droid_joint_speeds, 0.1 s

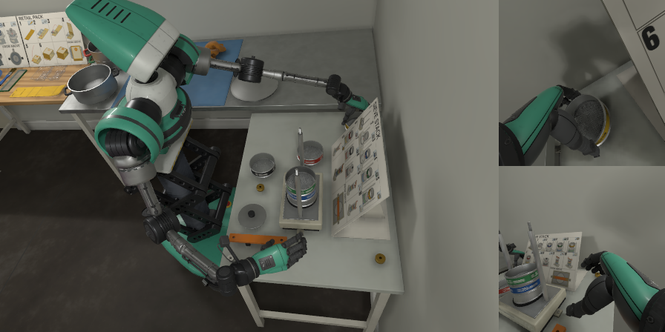R joints 17 23 29 85 89 -77 -26, 526 -346 172, 21 78 -58, 90 7 42, 84, tips 15 -3 124, 21 96 125, 4 96 125, -12 96 121, -27 96 106. L joints 67 21 -47 34 37 -46 21, 731 303 44, 1 -1 -100, -98 -18 -1, 96, tips 15 13 123, 21 -109 123, 4 -106 125, -13 -102 122, -28 -101 104. Torso joints 232. Base. Camera 665 -812 1113, -25 60 -76, 97 21 -16

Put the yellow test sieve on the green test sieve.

[0.00, 0.00, 0.00, 0.00, 0.00, 0.00, 0.00, 0.13, 0.000, 0.000, 0.000, 0.000, 0.000, 0.000, 0.000, 0.000, 0.000, 0.000, 0.000, 0.000, 0.000, 0.000, 0.000, 0.01, 0.00, 0.00, 0.00, 0.00, -0.01, 0.00, 0.07, -0.013, 0.004, 0.000, 0.000, 0.000, 0.000, 0.000, 0.000, 0.000, 0.000, 0.000, 0.000, 0.000, 0.000, 0.000, 0.000, 0.000, 0.000, 0.00]
